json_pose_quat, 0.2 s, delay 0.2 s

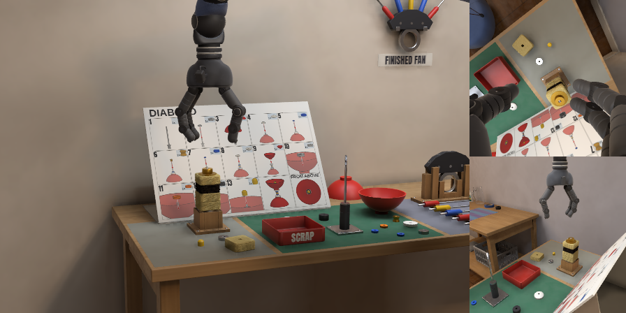R 895 48 256, -1 -1 -100, 93 36 -1, 78, tips 0 -55 177, 15 46 176, -15 46 176. Camera -181 1271 487, 62 -76 -17, -77 -63 -1
{"arm": {"position": [0.895, 0.048, 0.256], "rotation": [0.000, -0.567, -0.824, 0.004], "gripper": 0.078, "thumb": [0.000, -0.055, 0.177], "index": [0.015, 0.046, 0.176], "middle": [-0.015, 0.046, 0.176]}}

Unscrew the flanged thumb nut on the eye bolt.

{"arm": {"position": [0.946, 0.006, 0.204], "rotation": [-0.003, -0.740, -0.673, 0.001], "gripper": 0.045, "thumb": [0.000, -0.037, 0.161], "index": [0.015, 0.027, 0.160], "middle": [-0.015, 0.027, 0.160]}}
